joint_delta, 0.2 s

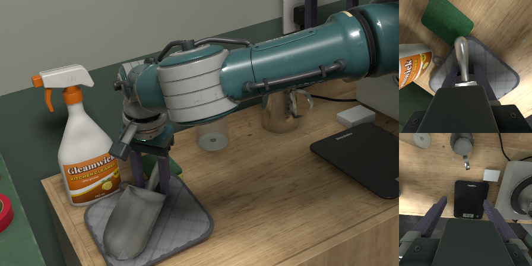R joints 93 -1 -74 71 88 -107 72, 348 24 239, 0 0 -100, 0 -100 0, 80. L joints 68 70 -87 79 85 -62 -38, 365 409 49, 16 -1 -99, -72 -68 -11, 36. Torso joints 564. Camera -357 645 593, 78 -37 -51, -47 -88 -9

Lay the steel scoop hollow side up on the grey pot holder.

hold
